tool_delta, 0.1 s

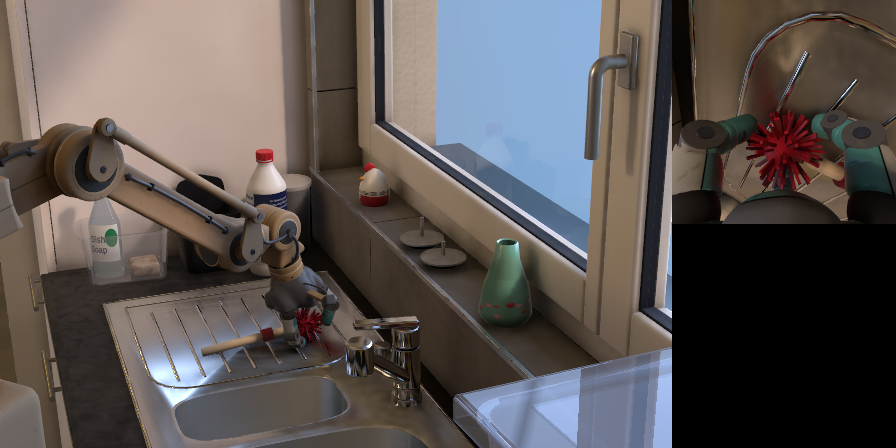R -79 874 1851, 21 95 22, -95 25 -19, 57, tips 0 -38 119, 35 20 119, -33 19 119. Camera 907, -1 35 94, 100 3 0

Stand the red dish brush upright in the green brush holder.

R499498495500500500485t500511495i485492494m515491492
